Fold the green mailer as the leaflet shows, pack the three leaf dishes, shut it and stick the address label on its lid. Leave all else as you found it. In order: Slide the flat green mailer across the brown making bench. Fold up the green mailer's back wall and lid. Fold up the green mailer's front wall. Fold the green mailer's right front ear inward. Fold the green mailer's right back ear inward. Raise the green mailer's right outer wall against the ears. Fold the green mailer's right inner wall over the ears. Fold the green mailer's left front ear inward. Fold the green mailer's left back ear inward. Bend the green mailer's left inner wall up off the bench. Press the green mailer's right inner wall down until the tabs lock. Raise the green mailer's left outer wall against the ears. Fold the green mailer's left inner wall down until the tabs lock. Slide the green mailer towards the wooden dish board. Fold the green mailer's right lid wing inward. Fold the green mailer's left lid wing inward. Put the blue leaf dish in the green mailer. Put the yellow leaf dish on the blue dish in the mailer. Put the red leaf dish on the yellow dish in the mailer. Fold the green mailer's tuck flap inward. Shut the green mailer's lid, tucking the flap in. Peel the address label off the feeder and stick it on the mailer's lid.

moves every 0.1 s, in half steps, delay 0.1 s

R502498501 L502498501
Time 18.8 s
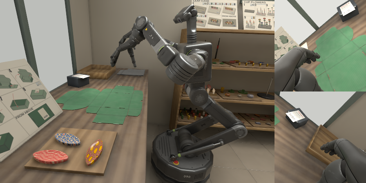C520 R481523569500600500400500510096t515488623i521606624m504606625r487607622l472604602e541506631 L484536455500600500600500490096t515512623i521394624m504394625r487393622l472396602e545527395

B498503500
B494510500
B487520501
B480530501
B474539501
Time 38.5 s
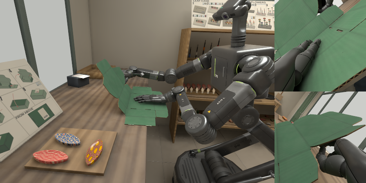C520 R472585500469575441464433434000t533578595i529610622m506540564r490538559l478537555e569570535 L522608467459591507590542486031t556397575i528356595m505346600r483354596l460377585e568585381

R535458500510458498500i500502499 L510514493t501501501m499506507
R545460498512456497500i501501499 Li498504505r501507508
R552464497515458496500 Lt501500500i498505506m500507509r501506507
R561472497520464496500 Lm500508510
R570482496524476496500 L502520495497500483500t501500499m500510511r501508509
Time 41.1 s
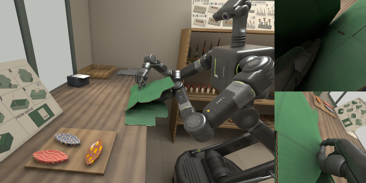C520 R511582496492598484452482414000t534579594i530611621m506540564r490538559l478537555e585577552 L523606467465594506592535486030t556396574i527356596m505346601r483355597l460377585e567584382

R443454533478464510500t500497503i499500500 Li499507508m500515514
R424454538479470508500t499499501i497502499 Lm500515514r502510510
R411460545482476505500t499500500
R415472560487488505500t499501499i499502499 L507508490497504483500
R428480577492500503500t499502498 L508474486497508488500i498506507m500515515e484480486
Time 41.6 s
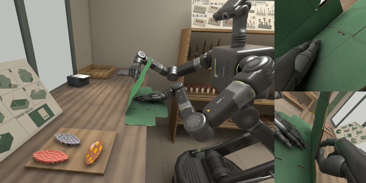C520 R497573504492593464477463410000t534575597i529609622m506540564r490538559l478537555e573567547 L523606467465594506593535486030t556396574i527357597m505346601r483355598l460377585e567584382

R455488598494516504500t499502498 L506444476497516488500r501509509e475462469
R490492610494528504500 L502426466496528485500i498505505r500506506
R528498603494536504500t500501499 L496416456496536485500i501496495m499508506r499496497
R560504571495538502500t500501499 L494420455495540487500i501494493m500493494r499493493
R583510540497536503500 L491430456496538489500m500489490
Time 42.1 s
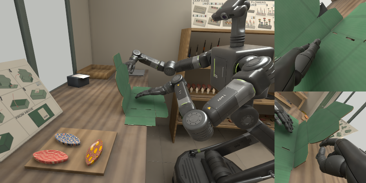C520 R488570526484590459468456416000t533577595i529610621m506540564r490538559l478537555e572560552 L523594462473596508591528470019t556396574i525363604m504361616r484363606l460377585e562576374

R598512522497538503500 L490436454496538489500m500489490r499496495
R600510517497536503500 L488444449496540489500m500493493r499497496
R571506508497524501500 L487454446495542491500m500495495
L485468445495542491500
L484480444495542491500
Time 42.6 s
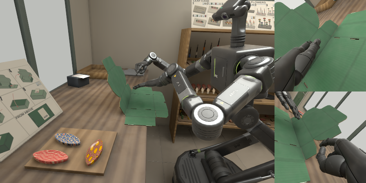C520 R508573533471589463446453430000t533578595i529610621m506540564r490538559l478537555e600576565 L521580451484598511578519441029t556396574i526357598m504347603r482356598l460377585e561562357

L483486442493542490500m500498498
R501498498500500500500 L484486442493542492500
L487486446494538493500
R503498499 L492492465497524497500e509478480
hold
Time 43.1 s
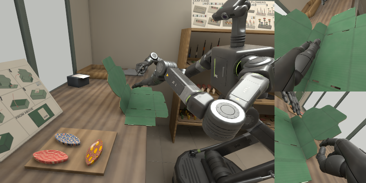C520 R508573533471588463446453430000t533578595i529610621m506540564r490538559l478537555e601577565 L517576438493599509555511417030t556396574i526357597m504346601r482356597l460377585e565553345

L501500498
hold
hold
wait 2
R502498496
hold
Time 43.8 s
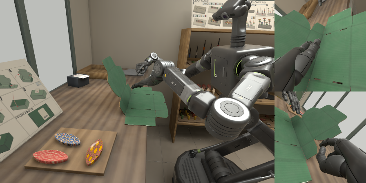C520 R508573533471588463446453430000t533578595i529610621m506540564r490538559l478537555e601577565 L516576436494599509551511415030t556396574i526357597m504346601r482356597l460377585e566552344

hold
hold
R503494499 L503496499
R503480499e501486498 L503482499e503502508
R503462499e502464496 L503462499e508498517
R503448499499500502500e501448492 L503448499e513488524
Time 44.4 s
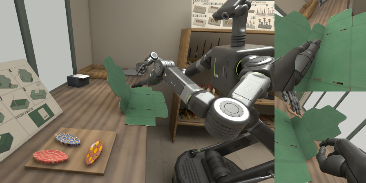C520 R508571532471588463446453430000t533578595i529610621m506540564r490538559l478537555e601576565 L516574436494599509551511415030t556396574i526357598m504346601r482356597l460377585e566552345

R503450499e503444488 L503450497e516480523
R503466499500500500500e503456488 L503464499e514486522
R501486498501500498500e500474491 L500484500e509502519
L498500499e503512512
hold
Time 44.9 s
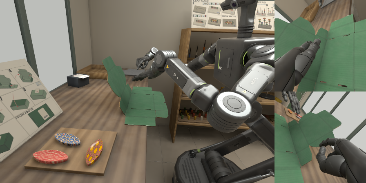C520 R509563532471588463446453430000t533578595i529610621m506540564r490538559l478537555e602565563 L517565436494599509551511415030t556396574i526357597m504346601r482355597l460377585e569549349

R500496500
L503494499
hold
Lt502501500
Lt520516506i499502502m500500499
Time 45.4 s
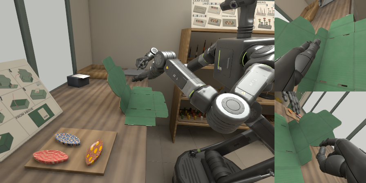C520 R508563532471588463446453430000t533578595i529610621m506540564r490538559l478537555e601566563 L517566436494599509551511415030t556396574i526357598m504346601r482355597l460377585e569550350

Lt530546522i497507506m500508505r502503503l501499500
Lt515579536i496508507m500519509r504508505l504499500
Lt474599535i496510507m500521505r504509505l507499499
Lt434594513m500511499r503509504l507499499
Lt441560497r502506502
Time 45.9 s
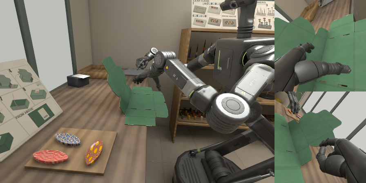C520 R508563533471588463446453430000t533578595i529610621m506540564r490538559l478537555e601566563 L516566436494599509551511415096t565491617i522368606m504367610r486365603l466376585e569550350

Lt465529488m500502498l502499499
Lt488511492
hold
R505500498 L502498501500502500500t499500499i500503503m500502502r500502502l501501502
R533514486497502501500 L497508507497512501500i500503502m500500501r500503503l501502503
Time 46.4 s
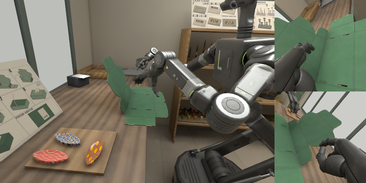C520 R508563533471588463446453430000t533578595i529610621m506540564r490538559l478537555e601566563 L516566436494599509551511415096t515536607i521370607m504370608r488369605l469375583e569550350

R570534470494504504500 L492522518493522501500t500492505i500506503m500502501r500506505l502505506
R600550460492504507500 L486532526490530502500t500497503i500505504m500503503r500503503l501503504
R609554459491504509500 L484532530488534501500t500497503m500504504r500504504l501504504
R608554457492504507500 L484534530488534501500t500499502i500503503m500504504r500504503l501503503
R603556452490506507500 L485534528488534501500t500498502i500505504m500505504r500506504l501503503
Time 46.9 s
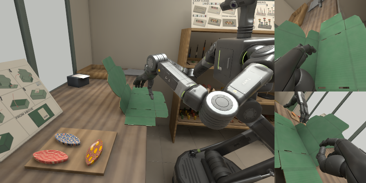C520 R526573525466585460446447435000t533578595i529610621m506540564r490538559l478537555e620575563 L514572441495600503533505406096t515531611i521377613m504374612r488375611l471382591e565551356

R598558443490504507500 L485540528489534504500t500497502i500505504m500505504r500505503l500502501
R592560437488502508500 L485544533490534502500t500497502m499505504l500501501
R584560426487500509500 L484558541490532502500t500497502
R577562418486500511500 L482568549491530500500t499497502
R568562417486500511500e591528405 L488566536496520500500t500497501i500503501m500502500
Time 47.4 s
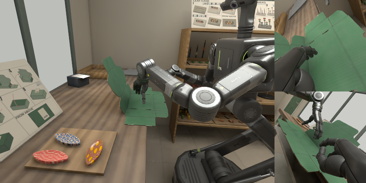C520 R548587510459578453448438441000t533578595i529610621m506540564r490538559l478537555e649586551 L510584449494600496506496400096t516526615i521382617m504381618r488381614l472384594e559552368

R563568414486500511500 L494554519497510501500t500501500i500500499m500501501
R547578416488504512500 L499542502t500499500i500499499
R527588420488510512500e555510404 L502538496
R492582441491514509500e519510438 L504542495t500499500
R457562463494514504500e483516464 Lm500499501
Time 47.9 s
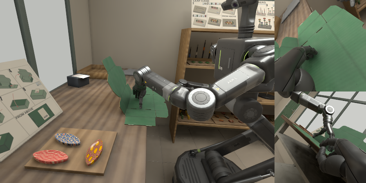C520 R559604491449568448453427451000t533578595i529610621m506540564r490538559l478537555e667590527 L508592453491600498499498400096t515524616i521382616m504382616r488381614l472385594e559555374

R451512487e469514495 Li500501501m501500503
R469464497501504498500 Lt500497502m501498501
R481430502507500494500 Lt500491504i500504502m500499501
R478420505511498490500 Lt500485506i500508503m500501501
R465420504515496482500i499504499 Lt500485506
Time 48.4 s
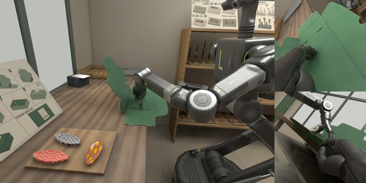C520 R551602488447570451450428452000t533578595i529606623m506540564r490538559l478537555e663592526 L508593453491600500499500400096t515523616i521381616m504381615r488381614l472385594e560556373

R455424502519498478500i499506498e411506545 Lt500484506i500509504m500502502
R447436500522504475500i499506498e394512525 Lt501482506i500510504m500502502
R441446500523510473500e383512506 Lt501482505m500503502
R442462498524514471500i499507497e383508495 Lt501483505i500510504
R444474497524518471500 Lt501484505m501502502
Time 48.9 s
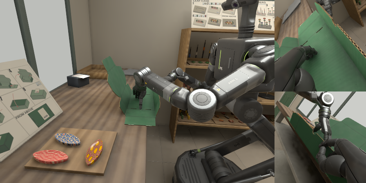C520 R542587488461585465437448442000t533578595i529605623m506540564r490538559l478537555e643594535 L508592453491600499499499400096t514518618i520382616m503382615r488381614l472385594e560556374

R448488494521520472500i499509497
R451500493521522472500i498509497
R455510493520524472500i498508497 Lt501487504i500508504m501501502
R460516491519524473500 Lt501488504
R470516493514518480500 Lt501490503i500507503
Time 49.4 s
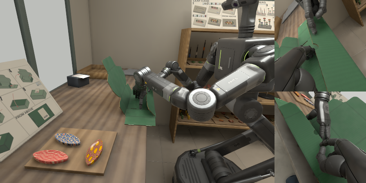C520 R532586487477596485419473447000t533578595i529613620m506540564r490538559l478537555e620593531 L508592453491600498499498400096t515517619i520382617m504382616r488381614l472385594e559555374

Lt501492503
Lt501494502i501506502m501500501
Ri496506498 Lt501495502
Ri495506498 Li501505503
R499510506504506491500 Lt501492503i501506503
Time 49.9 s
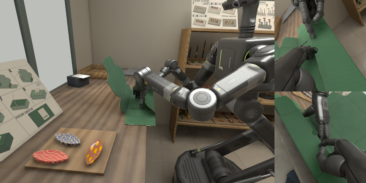C520 R530585487480597489416477450000t533578595i531609622m506540564r490538559l478537555e614592529 L508592453491600499499499400096t514518619i520383616m503383616r488381614l472385594e559555374

R526488516506510487500i494507497
R545462531507516485500 Lt501493502
R547438546506518487500 Lt501494502i500505502
R531432553505522489500i498501499
R499442550505526489500i498501500
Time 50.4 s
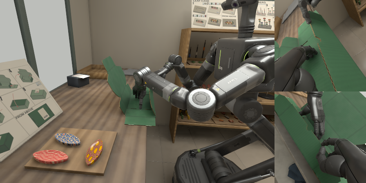C520 R538577493485599493411483458000t533578595i525615619m506540564r490538559l478537555e613591531 L508592453492600499499499400096t515518619i521382616m504383616r488381614l472385594e559555374

R471456544504530486500i503496502
R451466539503532484500i504494503 Lt501493503i500506503
R441470537503532484500 Lt501492503
R438472535505534485500
R445476530505528489500
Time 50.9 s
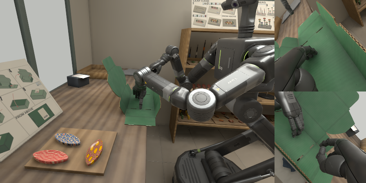C520 R531567503494600498402494481000t533578595i528610621m506540564r490538559l478537555e597584531 L508592453492600499499498400096t515518619i520383617m504383616r488381614l472385594e559555374

R466486517502518495500 L502534496t500493502
R486496507501506498500
hold
Lt500494502
hold
Li500505502
R497502503
R494504504
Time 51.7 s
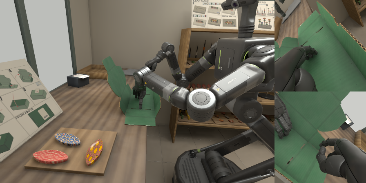C520 R525565506498600500400498492000t533578595i529610621m506540564r490538559l478537555e590579531 L508592453492600499499499400096t515518618i521383617m504383616r488381614l472385594e559555374

R494506504 Lt500493503i500506503
Lt500491503
Li500507503
hold
Lt500492503i500506503
hold
Rt501490511i499504498m500500506r500499501
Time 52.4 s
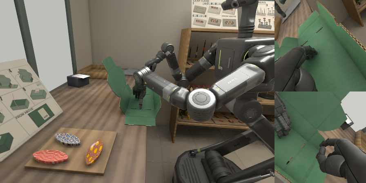C520 R525565506498600500400498492000t533578595i529610621m506540564r490538559l478537555e590579531 L508592453492600499499499400096t515518619i521383617m504383616r488381614l472385594e559555374

Rt499458530i497511493m499510530r499500519l500498507
Rt490415526i494516489m499542549r497523548l499505533
Rt486405503i494515488m500578538r494571551l495541550
Rt486430487m502574513r498592522l489583524
Rt492463482m498544496l492577498
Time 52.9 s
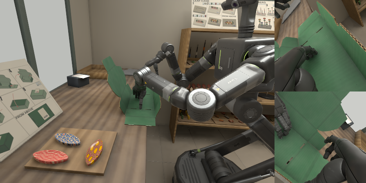C520 R525565506498600500400498492096t522487621i522627609m506598617r486582616l471557603e590579531 L508592453492600499499499400096t515518619i521382617m504383616r488381614l472385594e559555374

Rm499520492l497545479
Rt499495495m498509496l502511490
Rt500498498r500502499l502506493
Lt500494502
Rt498503501i500497503m500497503r500497503l501500500 Li500505502
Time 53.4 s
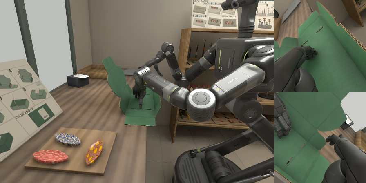C520 R525565506498600500400498492096t517463607i521630607m504630608r487631605l470623586e590579531 L508592453492600499499499400096t515518619i521382617m504383616r488381614l472385594e559555374

R502506501500502500500t498504502i500498501m500499500 Lt500495502
R504512500499504502500t499512508i499494504m500496502r500494505l501496504e514514493
R509516500498504504500t500503504i500496504m500496504l501497504
R507516499498504504500t500505504i500494506m500493507r500495504l501497503 Lt500493502
R509516500501504503500t500505504i500499500m500500501l501498503 Li500505503
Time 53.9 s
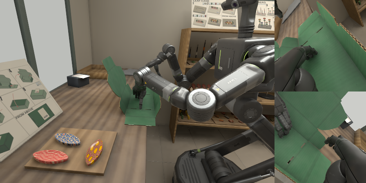C520 R526567506496600500400496494096t515471613i521624612m504625612r487624610l471620589e592581530 L508592453492600499499499400096t515518619i521383617m504383616r488381614l472385594e559555374

R507518499501504503500t500509504i500495502m500498500r500496503l501497503
R510518498501504503500t500497498i500497503m500497503l500499501 Lt500492503i500506503
R507516499500504504500t500499500i500492507m500491507r500493505l500495504
R509516500499504502500t500504503i500490507m500489508r500490507l500495504 Lt500495502i500505502
R507516499498504504500t500508505i500488507m500487507r500493505l500493505 Lm500499501
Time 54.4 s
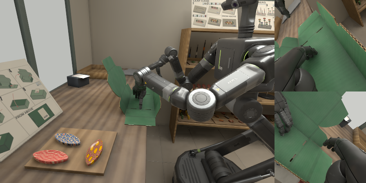C520 R529571505493600500400493497096t515475616i521617618m504618619r487617616l472613596e597584530 L508592453492600499499499400096t515518619i521382617m504383616r488381614l472385594e559555374

R507516499499504502500t500508504i500494503m500495503r500494503l500493505 Lt500496502i500504502
R507518499501504503500t500507504i500495503m500494503r500494503l499494504
R504518500501504503500t500507503i500496502m500496502r500494502l499496503
R503520499499504506500t500508503i500493502m500493501r500493501l500496502
R498530499500504511500t500510502 Lt500496501
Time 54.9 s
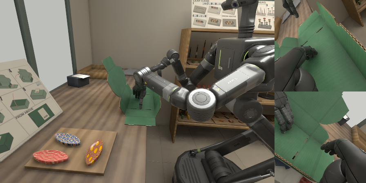C520 R531574505491600501400491501096t515487623i521606624m504606625r488606621l472602604e603587530 L508592453492600499499499400096t515518619i521383617m504383616r488381614l472385594e559555374

R493542501500502515500t500509501i500494500m500493500r500493500l500496502
R483550503500502520500i500494500m500494500 Lt500497501
R472546505500500520500t500506500i500494500m500494500r500495500
R461528504501500513500t500506500i500494500m500494500r500495500l500497501
R452506500t500507500i500494500m500494500r500495500l500497501
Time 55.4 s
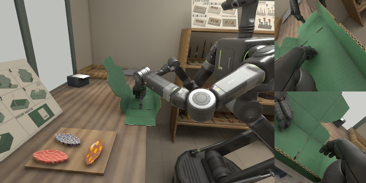C520 R527584505477597501403477502081t515499624i521595625m504596625r488597621l472597606e615592531 L508592453492600499499499400096t515518618i520383617m504383616r488381614l472385594e559555374

R446490493500500500500t500506500i500494500m500494500r500495500l501494503
R445488481499500493500t500501500i500494500m500494500r500495500l501492502
R448490465499500487500i500495500m500495500r500495500e428476480
R453494448500500480500i500496500m500495500r500495500l500496501e417464489
R463502431499500473500t501507500m500499500r500493500l500496500e412454495
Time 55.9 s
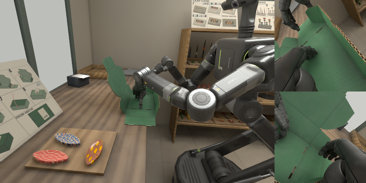C520 R516582501482598501402482502068t514503624i521585625m504587625r488589621l473587609e605589528 L508592453492600499499499400096t515518618i520383617m504383616r488381614l472385594e559555374

R477510419499500469500t502522499i500491500m500497500r500494500e417452493
R500516417498500475500t503538494i500482498m500491499r500498500l500501500e441462495
R517518438500500485500t504538491i500480497m500487498l500502500e468476507
R504506500t500484502i500508501m500501501e489482530
R484490563t499466505e500482548
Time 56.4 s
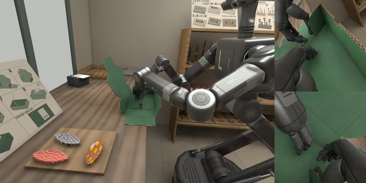C520 R515585484500600501400500502014t517541618i521566623m504576624r488583621l473586609e589580527 L508592453492600499499499400096t515518619i521383617m504383616r488381614l472385594e559555374

R488482604t498461503e517486565
R507488602t500478499
R512494569t500499500
R504498530t500509501
hold
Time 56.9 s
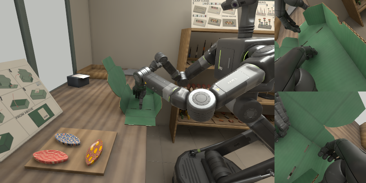C520 R515582503500600500400500502066t515502624i521583626m504583626r488584621l473585609e592577540 L508592453492600499499499400096t515519618i521383617m504383616r488381614l472385594e559556374

Rt500506500
hold
R495502506500498500500i500499500m500499500r500499500l500499500
R485502528499486506500t500502500i500498500m500498500
R472504551497472512500t500508499i500495499m500497499r500498500
R466504566497464516500t500504500i500499500m500499500
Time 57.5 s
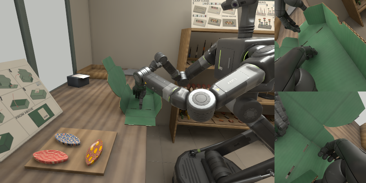C520 R514582504499600500400499499056t515511625i521582626m504582626r488583621l473585609e593577541 L508592453492600499499499400096t515519618i521383617m504383616r488381614l472385594e559556374

R464506569496460518500t500510499i500495499m500496499r500498500l500498500
R465506568496460518500t500498500i500501500m500499500
R460508563496462518500t500501500i500497500m500497500r500497500l500497500
R446512541495466515500t500501500m500500501r500496500l500496500
R432522520494468513500t501511499i500494500m500498500r500493500l500494500
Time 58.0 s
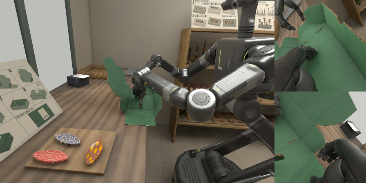C520 R506583519486599495406485468047t515517624i521579625m504579625r488580621l473582609e600573553 L508592453492600499499499400096t515519618i521383617m504383616r488381614l472385594e559556374

R421526504493468510500t500503500m500495500r500496500
R424526494495470511500t499502501i500496500r500495500l500495500
R440520473496474509500t499499501m500495500
R464512453497480507500t500506499i500496500m500499500
R497498453498488504500t501517496i500491498m500496499
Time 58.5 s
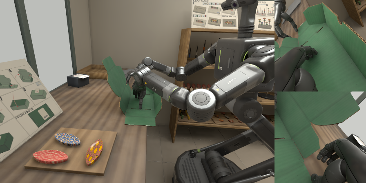C520 R490588520479597486419475447035t515522625i521572625m504573625r488572621l473574609e591569550 L508592453492600499499499400096t515519618i521383617m504383616r488381614l472385594e559556374

R525488465501496498500t500499500i501500500m500499500
R540480479504500495500
R545480483505502494500i500506502
R544480480506504492500i500503501
R544482472507506490500i500502500
